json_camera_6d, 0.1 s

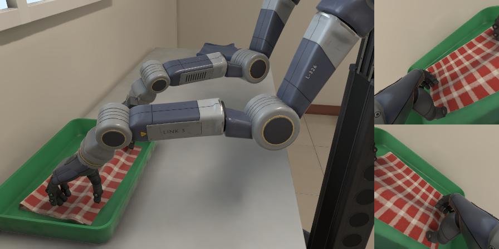R -201 56 942, -1 90 44, -98 -9 17, 62, tips 15 9 124, 21 87 125, 4 86 125, -12 84 122, -27 87 109. L -243 164 736, 1 86 50, 98 9 -17, 60, tips 15 -9 124, 21 -84 126, 4 -84 125, -12 -84 122, -28 -87 109. Base. Camera 531, 0 -88 -47
{"right": {"position": [-0.201, 0.056, 0.942], "rotation": [-0.192, 0.428, -0.883, -0.981, -0.089, 0.170], "gripper": 0.062, "thumb": [0.015, 0.009, 0.124], "index": [0.021, 0.087, 0.125], "middle": [0.004, 0.086, 0.125], "ring": [-0.012, 0.084, 0.122], "little": [-0.027, 0.087, 0.109]}, "left": {"position": [-0.243, 0.164, 0.736], "rotation": [0.192, -0.496, 0.847, 0.981, 0.092, -0.169], "gripper": 0.060, "thumb": [0.015, -0.009, 0.124], "index": [0.021, -0.084, 0.126], "middle": [0.004, -0.084, 0.125], "ring": [-0.012, -0.084, 0.122], "little": [-0.028, -0.087, 0.109]}, "base": [0.000, 0.000, 0.000]}

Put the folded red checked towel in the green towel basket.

{"right": {"position": [-0.201, 0.048, 0.938], "rotation": [-0.192, 0.427, -0.884, -0.981, -0.089, 0.170], "gripper": 0.061, "thumb": [0.015, 0.009, 0.125], "index": [0.021, 0.085, 0.125], "middle": [0.004, 0.085, 0.125], "ring": [-0.012, 0.085, 0.122], "little": [-0.027, 0.087, 0.109]}, "left": {"position": [-0.243, 0.154, 0.731], "rotation": [0.192, -0.496, 0.847, 0.981, 0.091, -0.169], "gripper": 0.061, "thumb": [0.015, -0.009, 0.124], "index": [0.021, -0.085, 0.125], "middle": [0.004, -0.084, 0.125], "ring": [-0.013, -0.085, 0.122], "little": [-0.028, -0.087, 0.109]}, "base": [0.000, 0.000, 0.000]}
